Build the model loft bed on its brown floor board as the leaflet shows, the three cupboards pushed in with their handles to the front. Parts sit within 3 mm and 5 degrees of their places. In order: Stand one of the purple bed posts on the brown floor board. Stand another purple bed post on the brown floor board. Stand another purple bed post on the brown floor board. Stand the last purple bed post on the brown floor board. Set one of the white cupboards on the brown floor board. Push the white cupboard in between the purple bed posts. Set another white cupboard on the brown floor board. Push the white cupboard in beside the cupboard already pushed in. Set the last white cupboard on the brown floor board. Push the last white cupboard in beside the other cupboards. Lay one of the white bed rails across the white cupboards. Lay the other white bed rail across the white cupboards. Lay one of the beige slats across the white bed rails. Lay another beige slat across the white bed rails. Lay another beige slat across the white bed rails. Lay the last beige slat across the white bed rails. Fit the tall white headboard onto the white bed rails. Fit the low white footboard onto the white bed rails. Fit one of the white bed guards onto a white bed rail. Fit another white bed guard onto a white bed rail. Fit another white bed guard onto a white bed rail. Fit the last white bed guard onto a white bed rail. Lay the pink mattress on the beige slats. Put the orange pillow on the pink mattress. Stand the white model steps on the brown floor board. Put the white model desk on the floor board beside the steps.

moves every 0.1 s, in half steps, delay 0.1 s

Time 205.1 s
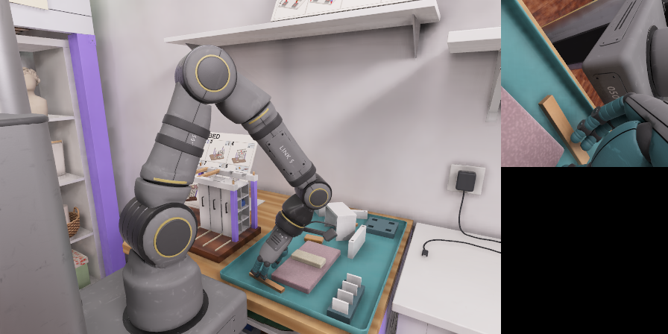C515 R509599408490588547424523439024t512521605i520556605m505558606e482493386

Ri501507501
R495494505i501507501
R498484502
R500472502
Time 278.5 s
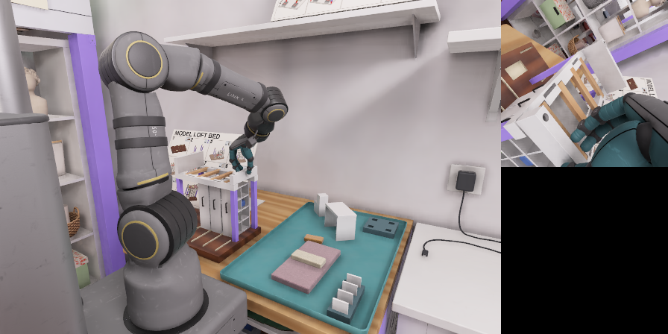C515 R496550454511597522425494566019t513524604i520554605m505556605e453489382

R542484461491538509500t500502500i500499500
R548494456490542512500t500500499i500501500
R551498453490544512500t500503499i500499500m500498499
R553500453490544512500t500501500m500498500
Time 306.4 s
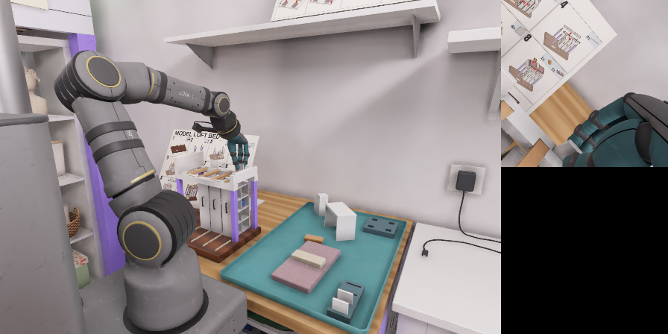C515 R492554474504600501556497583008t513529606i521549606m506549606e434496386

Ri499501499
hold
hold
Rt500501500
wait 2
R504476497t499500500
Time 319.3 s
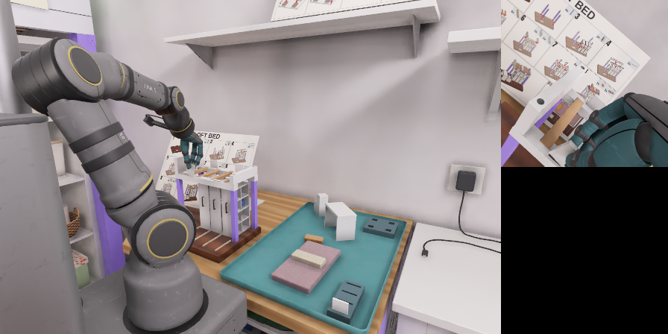C515 R457552467487599507554501584001t512533605i520547605m505546605e435494364

R504504499492500489500
R498504502485500482500
R493504505482500477500e492502524
R493502507484500478500e498500523
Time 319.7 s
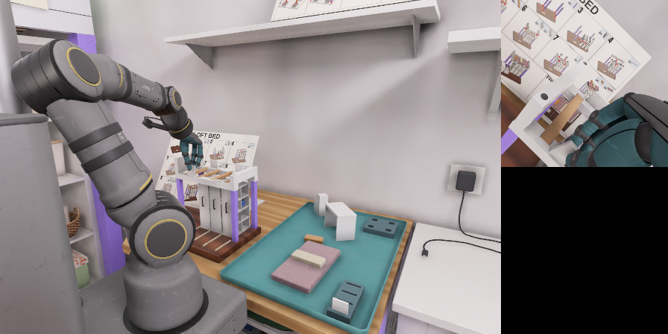C515 R457553466496600500554502584001t512533605i520547605m505546605e433494366

Re502498514
R499502504497500496500
hold
R502502500502500502500
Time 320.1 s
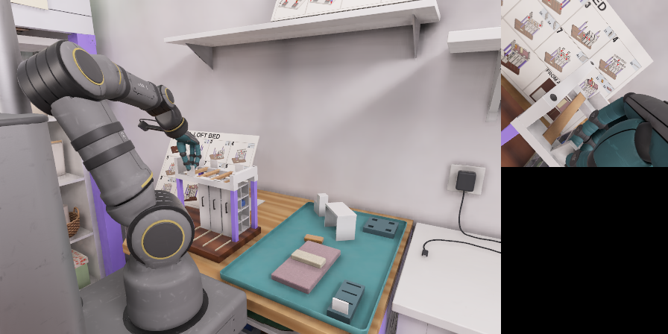C515 R456553467501600497554502584001t512533605i520547605m505546605e434494368

hold
hold
hold
R502504502
R502508500i500499500m500498500
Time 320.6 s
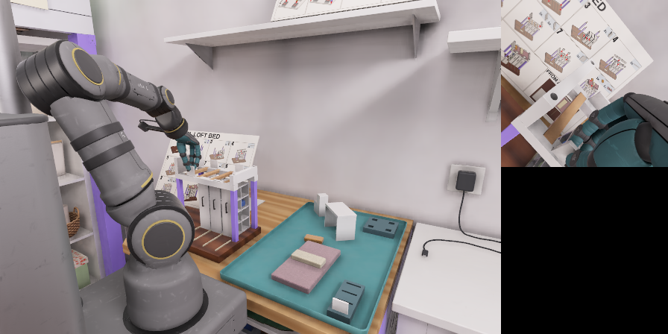C515 R456553467501600498554502584001t512533605i520547605m505546605e434494368

Rt500502500m500499500
Rt500499500i500501500m500501500
Rt500498500
Rt500498500i500502500m500502500
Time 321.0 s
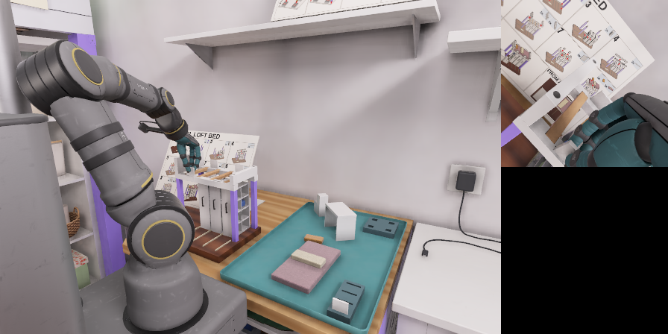C515 R456554467501600498554501584002t512533605i520547605m505547606e434494368

Rt500497500i500503500m500503500
Rt500493500i500506500m500506500
Rt500495499i500504500m500504499
Ri500502500
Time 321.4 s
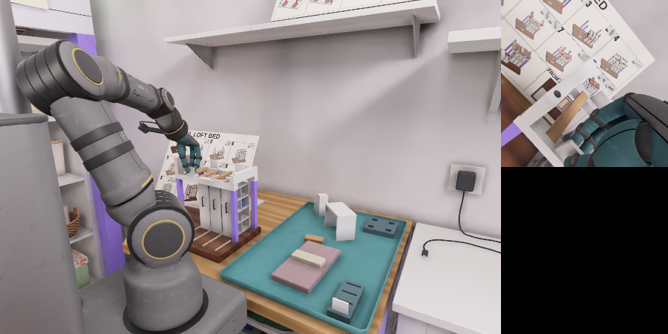C515 R456554467501600498554502584011t512528605i520552605m505551606e434494368

Rm500501500
Rt501500500
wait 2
R508478497496500503500
R515454490492500503500t500499500
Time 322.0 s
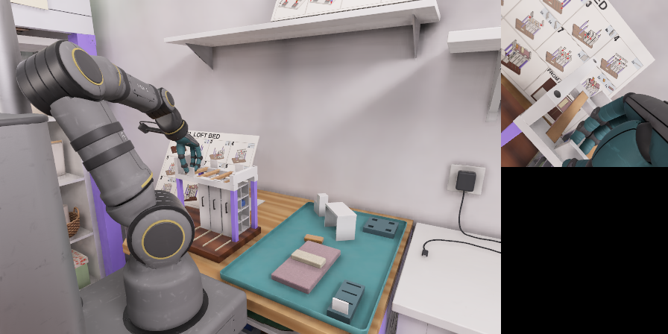C515 R456554467501600497554502584014t513526605i520553605m505553605e434494368

R534436472483500505500
R555434451473498506500
R576450429467496511500
R589468415468494515500
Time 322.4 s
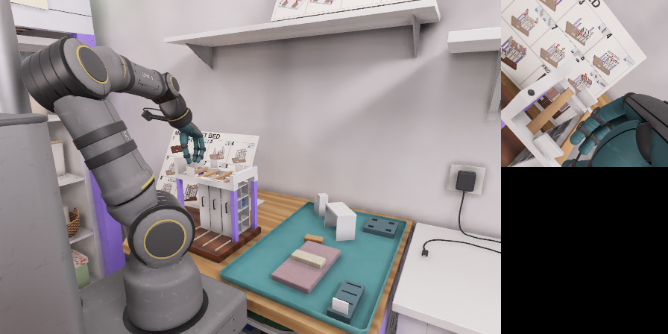C515 R462544461498599487553512584015t513525605i520553605m505553605e438492366

R594484408471494521500
R598494403475494522500
R598500403483494523500
R597502401491494520500
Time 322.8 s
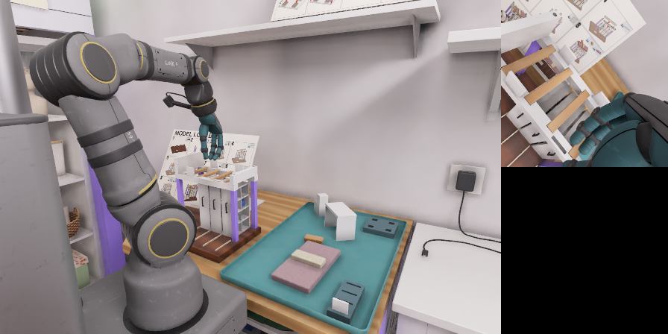C515 R477541445487595472548531582015t513525605i520553605m505553605e441492364

R597502401499494518500e496502488
R597502399507496515500
R595510399512498510500
R591520402515500506500
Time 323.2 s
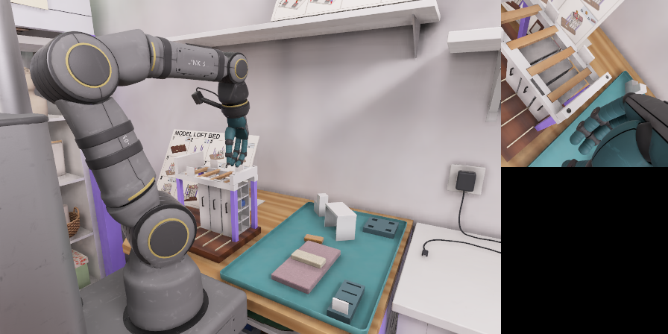C515 R491541430479593471542536583015t513525605i520553605m505553605e441492362

R590536404516502499500
R586548407513504496500
R583560412513506490500
R579568414512506488500
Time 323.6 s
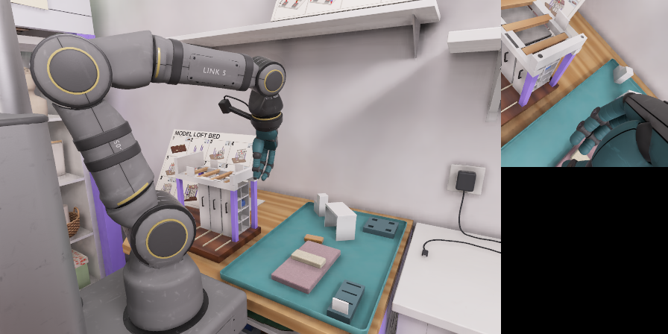C515 R506546414477595480542528586015t513525605i520553605m505553605e441492360

R576574417512508484500
R574578419510508484500
R574580421509508482500
R574580421509508482500
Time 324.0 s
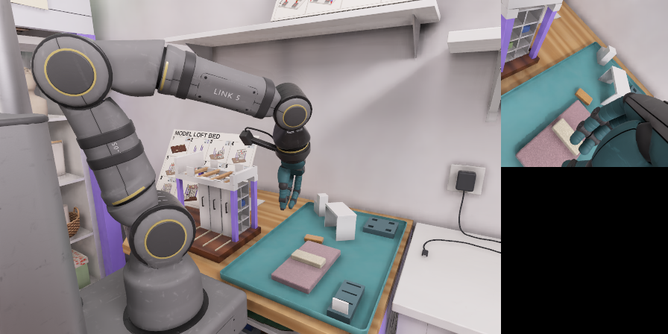C515 R521560398485598489548517586015t513525605i520553605m505553605e446491361

R574580421509508482500
R574580421509508482500
R571582424510508484500
R566582431508508485500
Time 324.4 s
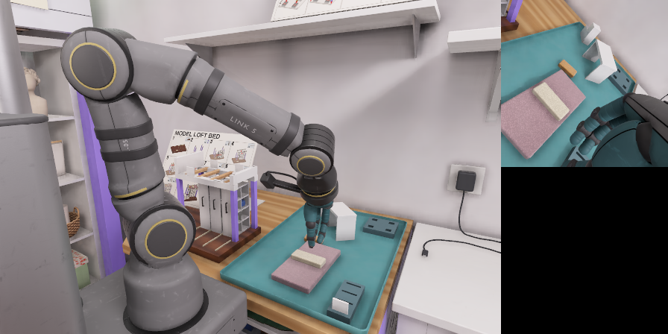C515 R534574385494600497553506585015t513525605i520553605m505553605e459489364

R548578448504506487500
R531570469
R516548485
R505524495500502498500
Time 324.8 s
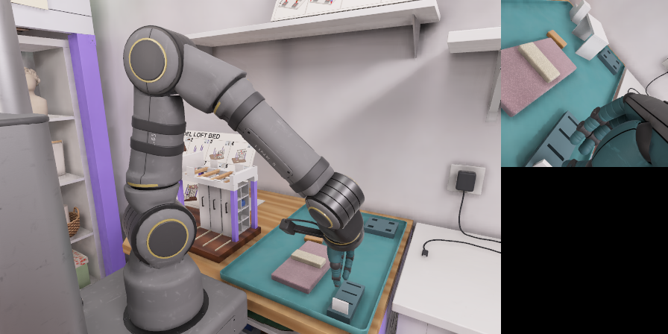C515 R541587377500600500555500583015t513525605i520553605m505553605e474489372

R502508500
hold
hold
hold
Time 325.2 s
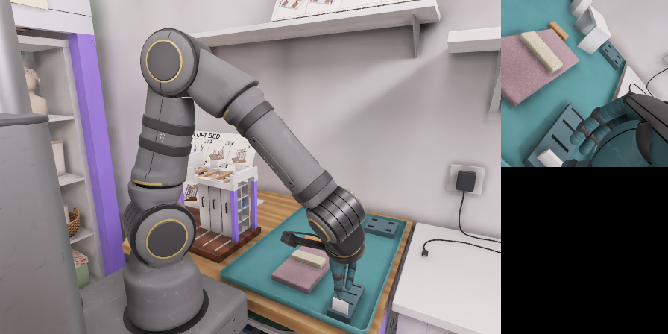C515 R542589376500600500556500583015t513525605i520553605m505553605e474490372

hold
hold
R500498502
hold
hold
R500500502
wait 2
R500518500
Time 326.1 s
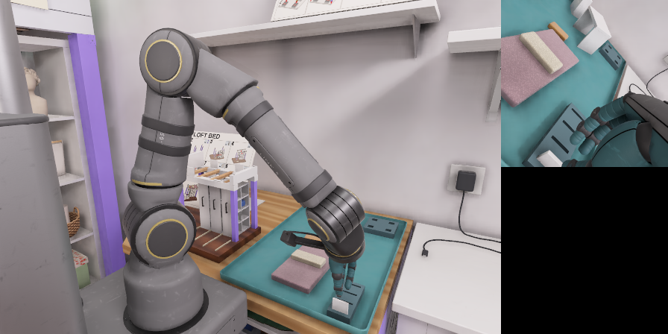C515 R541589377500600500556500583015t513525605i520553605m505553605e474489372

R500536500
R500550500
R500550502
R500534502
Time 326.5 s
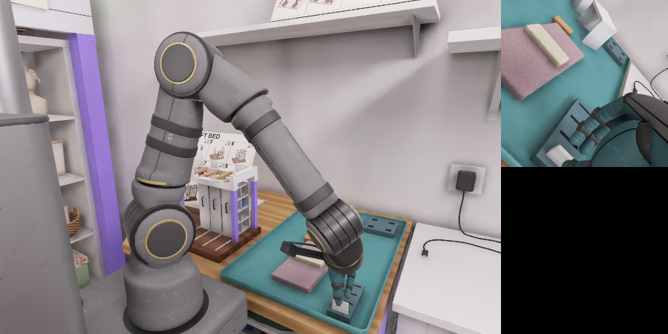C515 R541595376500600500556500583015t513525605i520553605m505553605e481491375

hold
R500504500
Rt500503500i500498500m500497500
Rt500505500i500496500m500495500
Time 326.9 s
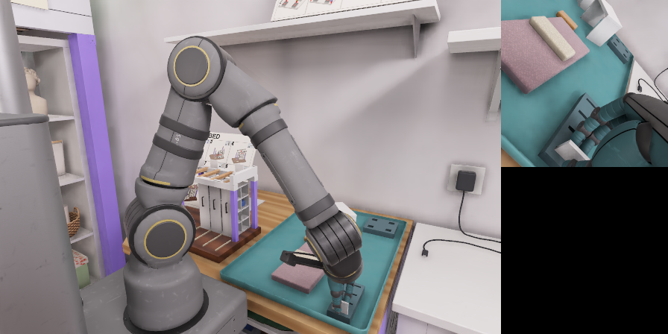C515 R541598376500600500556500583014t513526605i520552605m505552605e483492376

Rt500505500m500495500
Rt500505500i500496500m500494500
Rt500505500i500496500m500494500
Rt500505500i500496500m500494500
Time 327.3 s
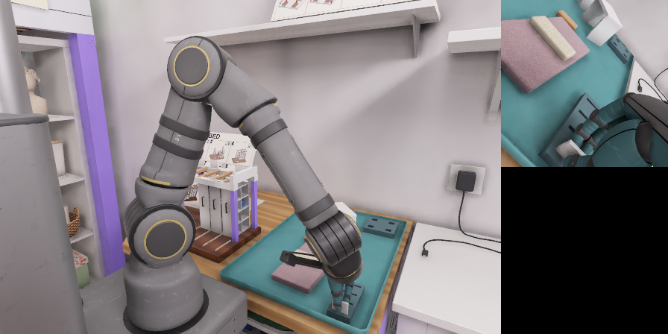C515 R541598376500600500556500583003t513531605i520548605m505546606e483492376

Rt500500499i500496500m500499499
Rt500500499i500495500
Rt500506498i500499499m500496498
Rt500508498
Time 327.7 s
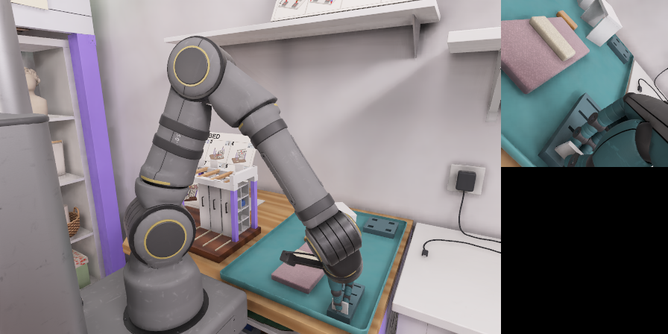C515 R541598377500600500556500583002t513531604i520545606m506545606e483492376

Ri499500499
Rt501506499
Ri499498499
Rm499495498
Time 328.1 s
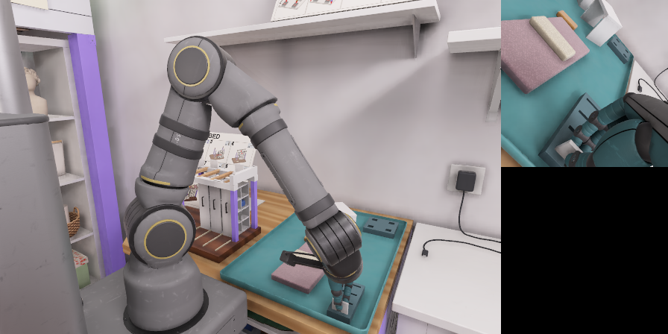C515 R541597376500600500556500583001t513532605i520546605m506545606e483492376

hold
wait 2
R500498502
R500496502
R500494502
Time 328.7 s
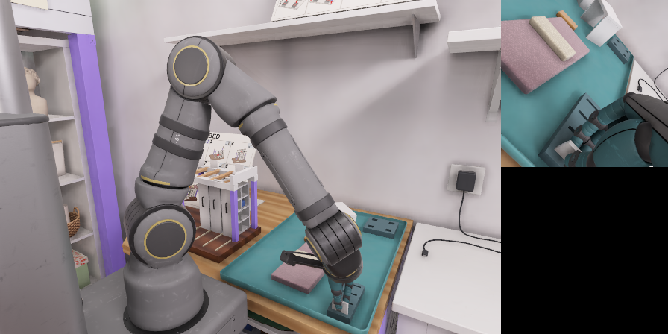C515 R541597377500600500556500583001t513532605i520546605m506545606e482492376

R500488500
R502482500
R502472500
R502470500
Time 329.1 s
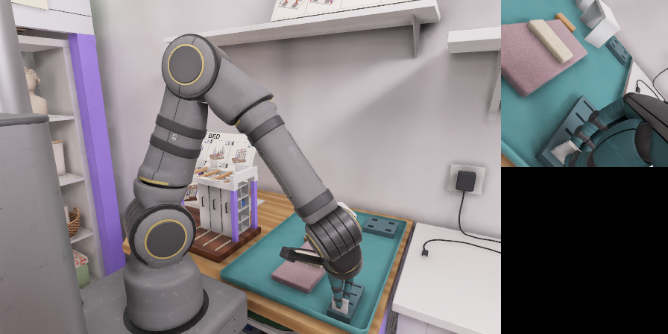C515 R541595376500600500556500583001t513532605i520546605m506545606e480491375

R500476500
hold
hold
hold
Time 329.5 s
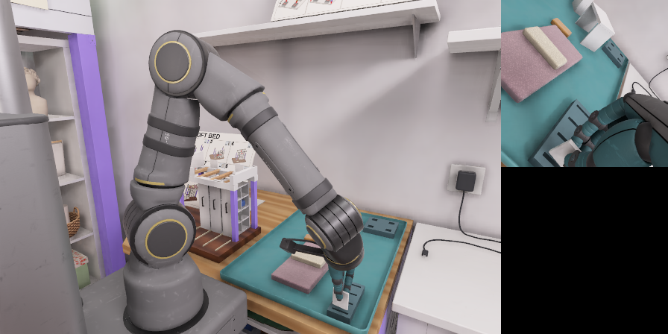C515 R541592376500600500556500583000t513532605i520546605m505544606e477490373

R492478515502498502500
R482456529
R471428547502498502500
R463412557503498504500
R460400563t499506498i500499500m500497499e384504444
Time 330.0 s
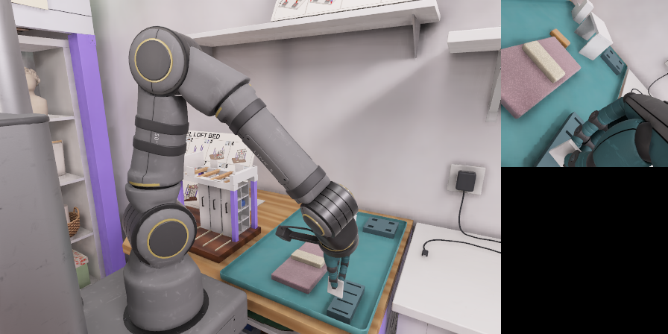C515 R538584382500600501555500583000t513532605i520546605m505544606e463488366

R458396566503498504500
R458396566
R456396568503498506500
R456396568
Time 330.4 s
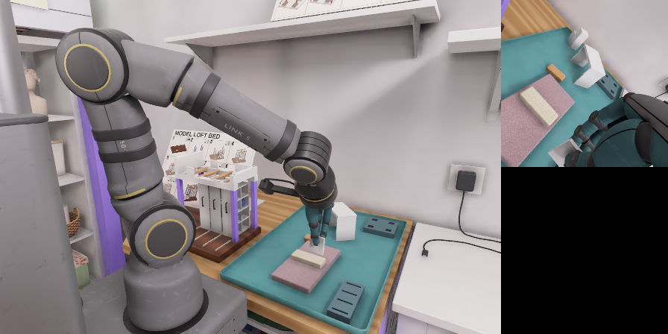C515 R530566393498600502554499584001t513533605i520547605m506545607e446491360

R454396568503498506500
R453400572505498505500
R450406577505498505500
R447416584505498505500
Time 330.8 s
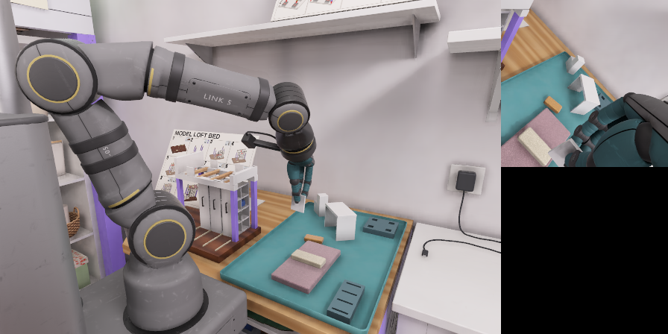C515 R522549404496600503554499584001t513533605i520547605m506545607e438494358

R444428590505496505500
R437448597505496505500
R432470604505496507500e491502506
R424486604505496507500e489504506
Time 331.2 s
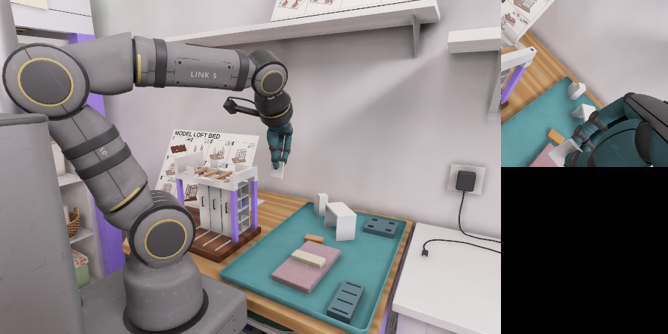C515 R513538418494600505552499585001t513533605i520547605m506545607e435495357

R419494600505496507500
R410500592505496507500
R402502585
R399510579505498507500
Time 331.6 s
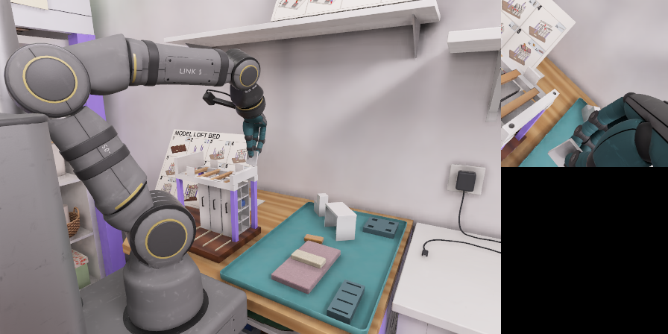C515 R497536437489599507550499586001t513533605i520547605m506545607e433496358

R401520575505496507500
R417542564
R438560553
R463566534503498504500
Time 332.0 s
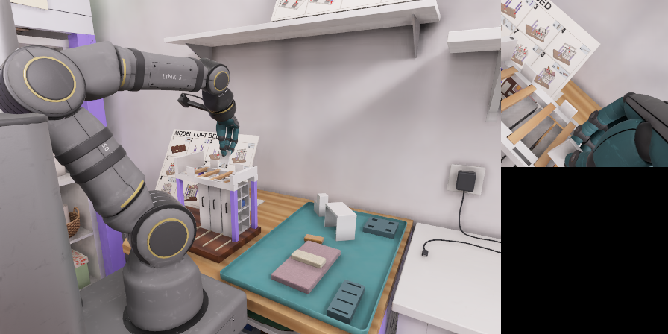C515 R481540449486599509549499587001t513533605i520547605m506545607e432497357

R483558519i500497499m499496497e503498506
R495538507e501498504
R500520502
hold
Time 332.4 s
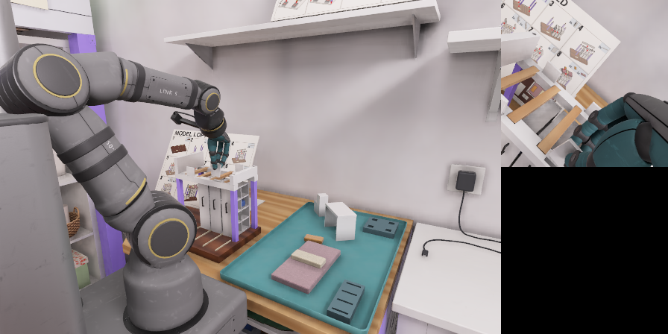C515 R477549452485598510548499588000t513532605i520546605m505545606e432496358

hold
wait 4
R504498499
hold
hold
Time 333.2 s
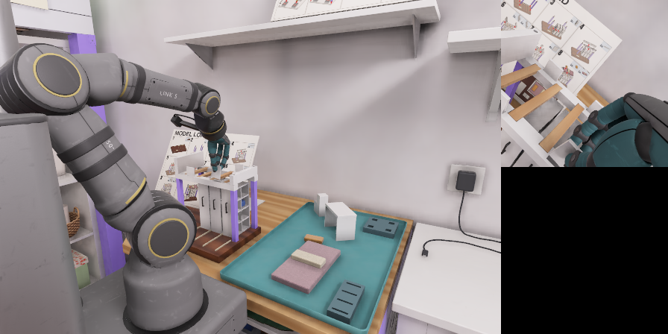C515 R477550452485598510548499588000t513532605i520546605m505545606e432496358

R504500501
Rm500497499
hold
R502500500502502500500
R502500500508504501500
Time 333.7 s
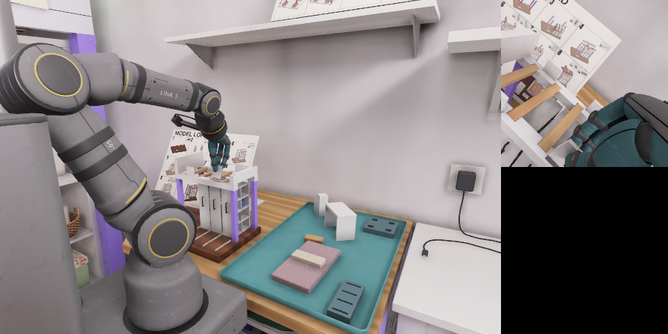C515 R477550452485598510548499588001t513532605i520546605m506545606e432496358

R502502498515508504500
hold
hold
hold
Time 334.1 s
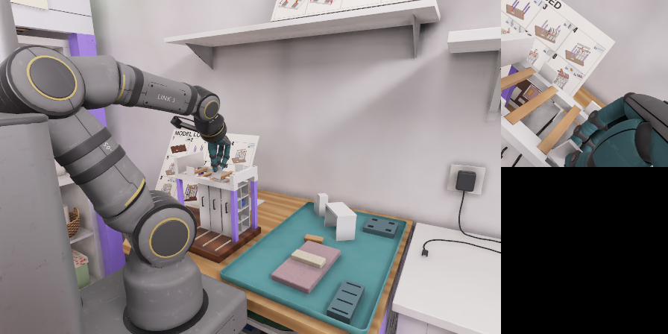C515 R477550452484597517551494586001t513533605i520546605m506545606e431497355

hold
Re507498495
Re520494487
Re533490480
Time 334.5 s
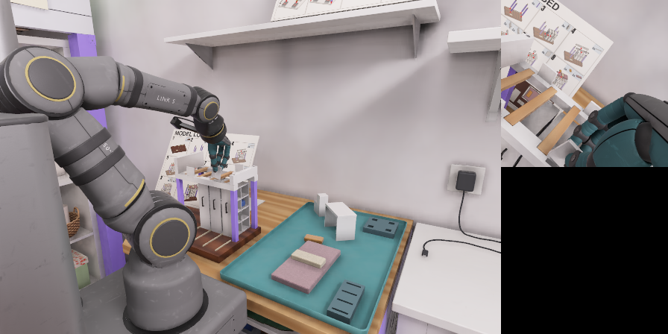C515 R477550452484597517552494585001t513533605i520546605m506545606e432497355

Re539490477
R502500500500502498500e530492483
R502500502497504494500e515496490
R500504502497506494500
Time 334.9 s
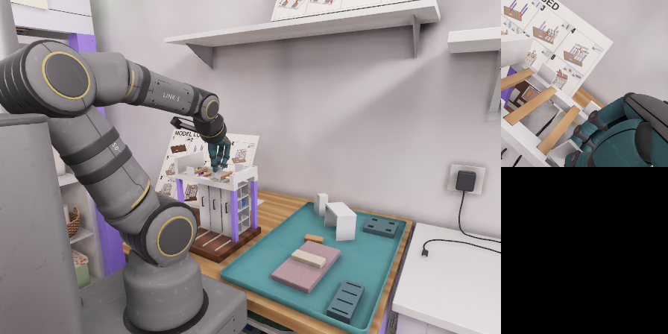C515 R477550452485597517552493585001t513533605i520546605m506545606e438496352

R500508502
R502512500
R502512500
R504510499
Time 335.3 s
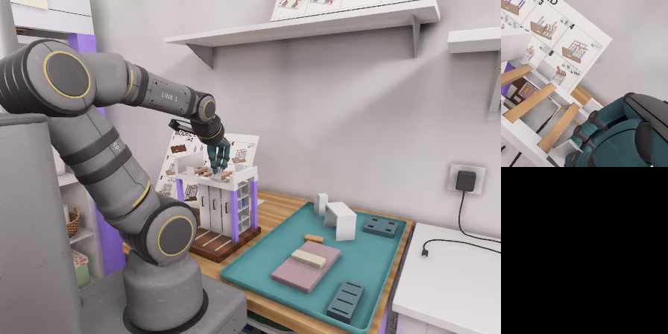C515 R477552452487598516554493584001t513533605i520546605m506545606e437496352

R506506499498500498500t501505499i499497499
R504504499492500491500
R500502502487500482500
R495502505484500478500
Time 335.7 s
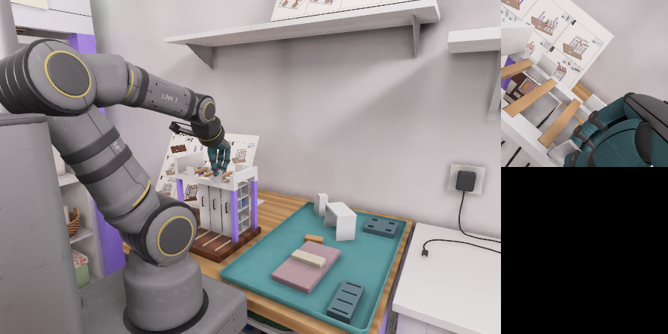C515 R478553452491599513554494584001t513532605i520546605m506545606e436496353

R493504507484500478500
R495504505489500484500
R499502504495500493500
R500502502
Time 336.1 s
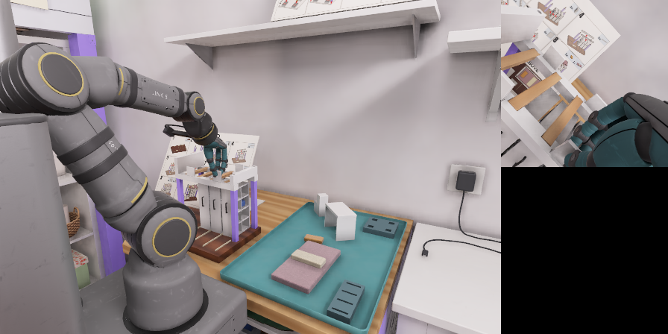C515 R477553452502600506553494585001t513532605i520546605m506545606e433496355

R502502502500500502500
hold
hold
hold
R502504500
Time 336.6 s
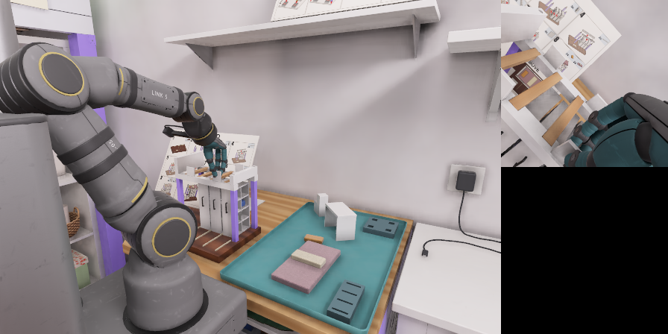C515 R477554453501600506553494585001t513532605i520546605m506545606e433496356

R502508502498500502500t500504498i499498499m500497499
Rt500501500i500499500m500499500
Rt500499500i500501500m500501500
Rt500499500i500502500m500502500
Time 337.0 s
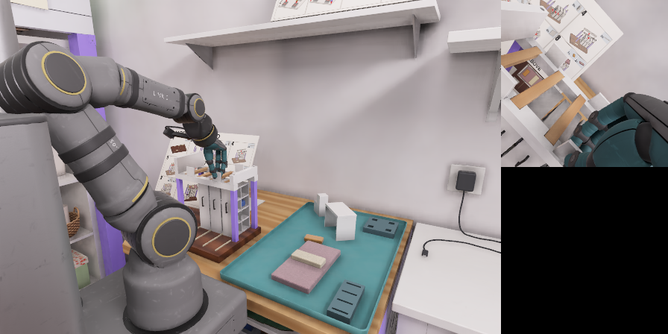C515 R477554453500600505553495585002t513531605i520546605m506545606e434496356

Rt500498500i500502500m500503500
Rt500498500i500503500m500503500
Rt500494500i500506500m500506500
Ri500505500m500506499
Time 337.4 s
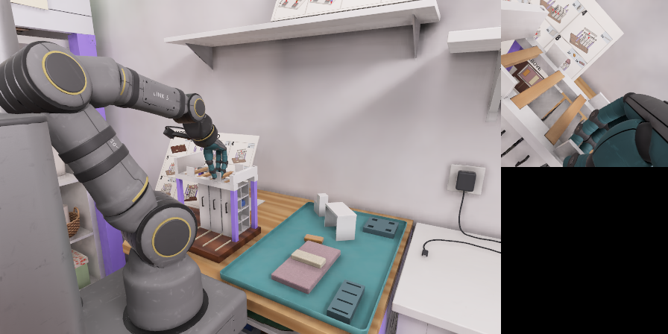C515 R477555453500600505553495585007t513529605i520549605m506548606e434496356

Rt500497499i500503500m500504499
hold
hold
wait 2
R506478499t500497500i500503500m500503500
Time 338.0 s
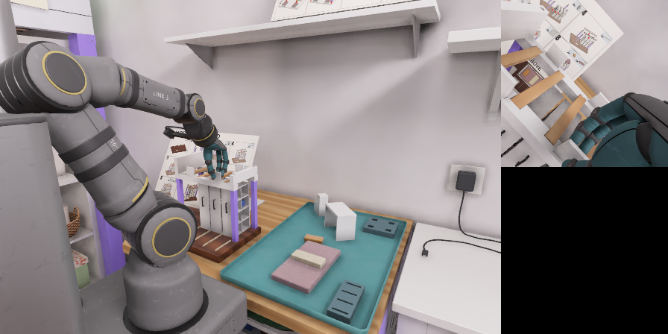C515 R477555453500600505553495585015t513526604i520553605m506553605e434496356

R511454494t500491500i500509500m500509500
R532432483500502502500t500486500i500514500m500514500
R556426469501502504500t500488500i500512500
R584444454501504506500
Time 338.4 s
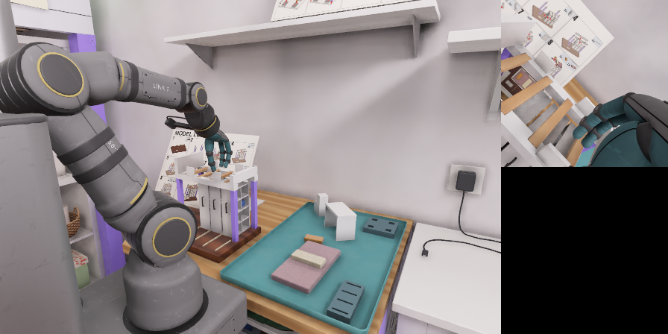C515 R481545450500600506554496584039t513514604i520565605m506565605e434496354

R604468443501504506500
R615490435501504506500
R617504432501504506500
R611528435501504506500
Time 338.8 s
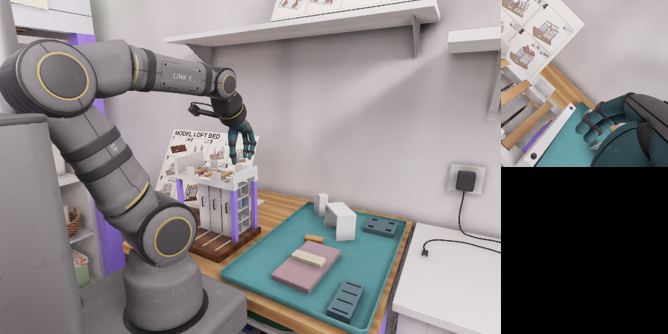C515 R499541440496600507555497583044t513511604i520568605m506568605e439495353

R602554443501504506500
R591578449501504504500
R582594454501504504500
R574604458
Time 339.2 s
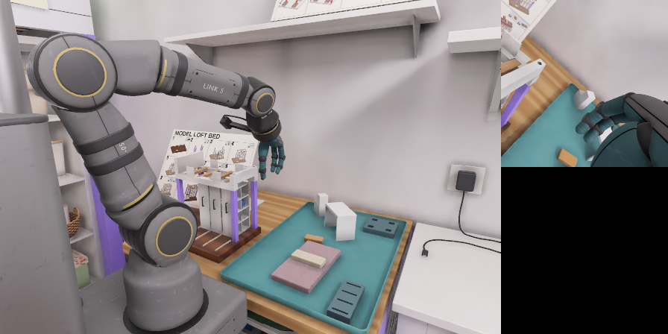C515 R515552431492599508557498582044t513511604i520568605m506568605e446492356

R571608460501502504500
R569610461500502502500
R567610463500502502500
R563608463500504502500
